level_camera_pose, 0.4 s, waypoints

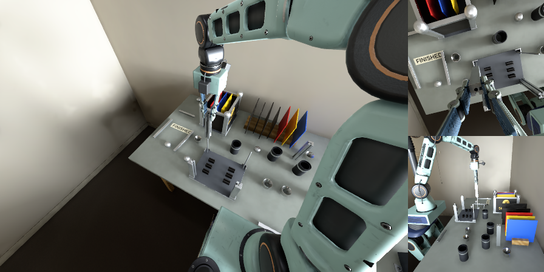R 20 386 415, 0 100 0, 88 0 -47, 23. Base. Head 28 52. Camera 698, 0 79 62, 100 0 0
R505596354500600500588500453023 B500500500 E500500

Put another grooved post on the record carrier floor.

R505620354500600500588500453000
